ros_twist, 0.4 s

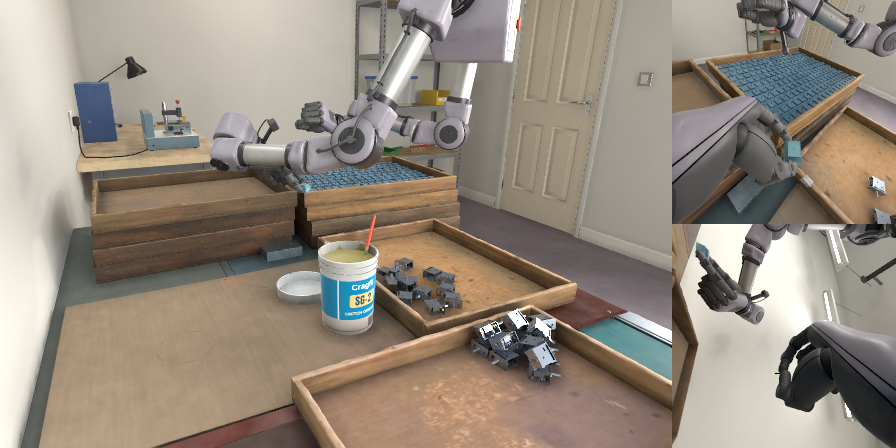R 496 -6 325, 82 57 -5, -47 71 52, 0, tips 15 41 108, 21 50 109, 5 44 65, -12 41 58, -28 39 53. L 372 192 191, -64 -14 -75, -35 93 12, 15, tips 14 -25 124, 22 -66 125, 5 -45 63, -12 -43 55, -28 -40 51. Base. Camera -175 1177 476, 39 -86 -33, -91 -41 0

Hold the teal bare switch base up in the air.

right_twist: {linear: {x: -0.001, y: 0.003, z: 0.000}, angular: {x: -0.01, y: 0.02, z: -0.02}}
right_gripper: {position: 0.000}
right_thumb: {thumb_x: 0.000, thumb_y: 0.000, thumb_z: 0.000}
right_index: {index_x: 0.000, index_y: 0.000, index_z: 0.000}
right_middle: {middle_x: 0.000, middle_y: 0.000, middle_z: 0.000}
right_ring: {ring_x: 0.000, ring_y: 0.000, ring_z: 0.000}
right_little: {little_x: 0.000, little_y: 0.000, little_z: 0.000}
left_twist: {linear: {x: 0.118, y: -0.148, z: 0.078}, angular: {x: 0.00, y: 0.01, z: 0.29}}
left_gripper: {position: 0.001}
left_thumb: {thumb_x: 0.001, thumb_y: 0.025, thumb_z: 0.010}
left_index: {index_x: 0.003, index_y: -0.025, index_z: 0.010}
left_middle: {middle_x: 0.000, middle_y: -0.002, middle_z: -0.003}
left_ring: {ring_x: 0.000, ring_y: 0.000, ring_z: 0.000}
left_little: {little_x: -0.001, little_y: -0.004, little_z: -0.001}
cmd_vel: {linear: {x: 0.000, y: 0.000}, angular: {z: 0.000}}
